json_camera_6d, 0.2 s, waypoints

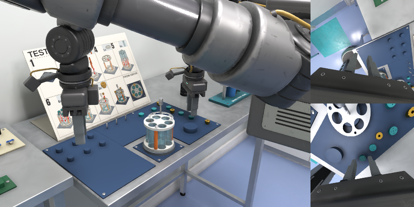R 132 24 1091, -1 91 42, -22 -41 89, 34. L -167 70 678, -1 91 41, -14 -41 90, 29. Base. Camera 492, 1 -91 -42
{"right": {"position": [0.132, 0.024, 1.091], "rotation": [-0.975, 0.085, -0.207, -0.224, -0.408, 0.885], "gripper": 0.034}, "left": {"position": [-0.167, 0.070, 0.678], "rotation": [-0.991, 0.048, -0.129, -0.137, -0.412, 0.901], "gripper": 0.029}, "base": [0.000, 0.000, 0.000]}

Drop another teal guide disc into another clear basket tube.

{"right": {"position": [0.131, 0.030, 1.095], "rotation": [-0.975, 0.085, -0.207, -0.223, -0.408, 0.885], "gripper": 0.034}, "left": {"position": [-0.167, 0.070, 0.678], "rotation": [-0.990, 0.048, -0.129, -0.137, -0.412, 0.901], "gripper": 0.029}, "base": [0.000, 0.000, 0.000]}
